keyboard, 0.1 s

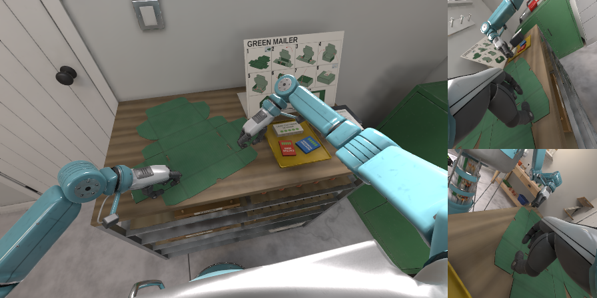R 88 499 398, -13 99 -8, -86 -15 -48, 11, tips 17 28 107, 17 65 108, 6 43 74. L -167 500 235, 12 99 9, -80 15 -59, 11, tips 18 -28 106, 18 -66 108, 6 -43 74. Base. Camera 546, 0 79 61, 100 0 0

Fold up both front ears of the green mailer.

R> d5 f13 w3 L> a4 f12 s3
